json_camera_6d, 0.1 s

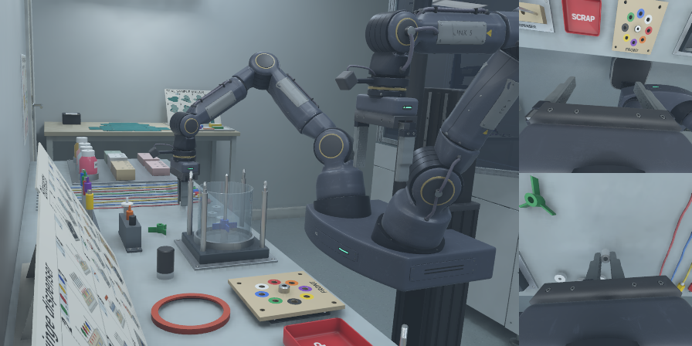R -223 81 1493, -5 98 19, -46 -19 87, 16. L 206 -10 880, -5 98 20, -39 -20 90, 110. Base. Camera 432, 5 -98 -19
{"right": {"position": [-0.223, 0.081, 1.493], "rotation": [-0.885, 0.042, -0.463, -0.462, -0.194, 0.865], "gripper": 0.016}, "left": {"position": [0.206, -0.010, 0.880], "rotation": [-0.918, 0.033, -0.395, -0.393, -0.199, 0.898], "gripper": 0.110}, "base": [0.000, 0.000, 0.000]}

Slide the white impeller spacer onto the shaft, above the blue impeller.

{"right": {"position": [-0.206, 0.052, 1.457], "rotation": [-0.885, 0.044, -0.464, -0.463, -0.194, 0.865], "gripper": 0.000}, "left": {"position": [0.206, -0.010, 0.880], "rotation": [-0.918, 0.034, -0.395, -0.393, -0.199, 0.898], "gripper": 0.110}, "base": [0.000, 0.000, 0.000]}
